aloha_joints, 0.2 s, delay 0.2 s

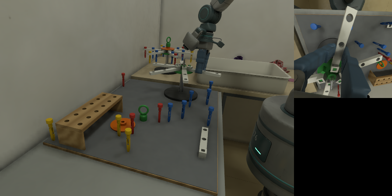R joints 40 19 119 12 46 -22, 389 -258 165, 5 14 -99, 44 89 15, 21. Torso joints 142. Base. Camera 485 648 409, 15 -90 -41, -98 -18 3
[0.705, 0.325, 2.071, 0.202, 0.805, -0.390, 0.23, 0.142, 0.000, 0.000, 0.000]

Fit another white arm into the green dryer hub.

[0.705, 0.326, 2.072, 0.202, 0.805, -0.391, 0.40, 0.142, 0.000, 0.000, 0.000]
